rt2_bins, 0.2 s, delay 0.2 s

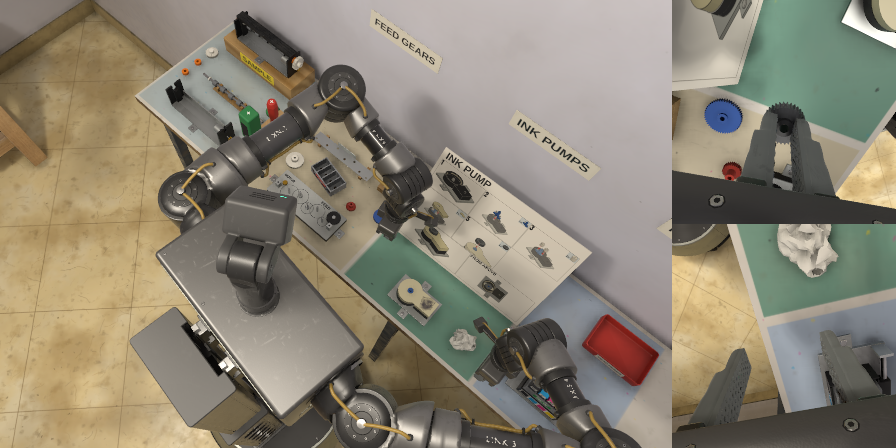R 400 -365 121, 0 0 -100, 99 13 0, 58. L 460 38 111, 0 0 -100, -96 -29 0, 13. Base. Camera -27 -244 1385, 28 28 -92, 76 -65 3

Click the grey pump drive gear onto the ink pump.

0 128 128 128 128 128 128 120 116 94 127 128 128 129 239 128 128 128
